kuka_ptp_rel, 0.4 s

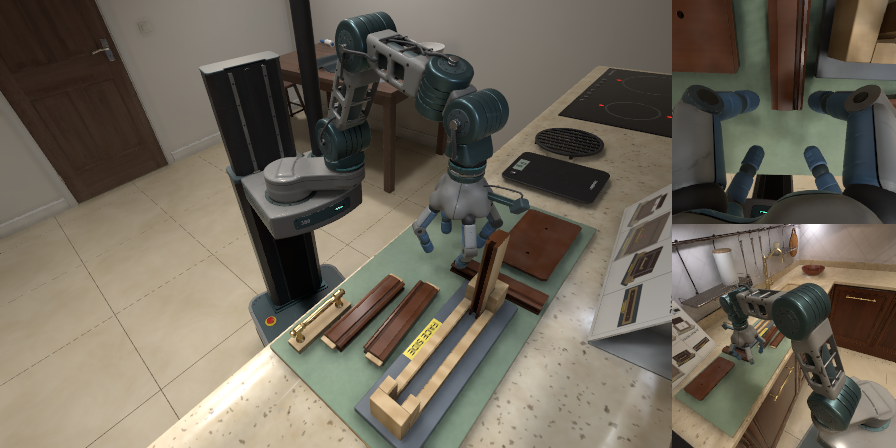R joints -56 55 19 91 0 70 119, 551 147 1010, -1 0 -100, -47 -88 0, 78, tips 0 -49 158, 48 0 157, 0 48 157, -48 0 158. Torso joints 588. Base. Camera 899 -276 1500, -70 34 -63, 50 86 -9

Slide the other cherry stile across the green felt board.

PTP_REL {A1 -2.99, A2 3.86, A3 2.79, A4 0.93, A5 0.09, A6 -3.76, A7 -0.42}
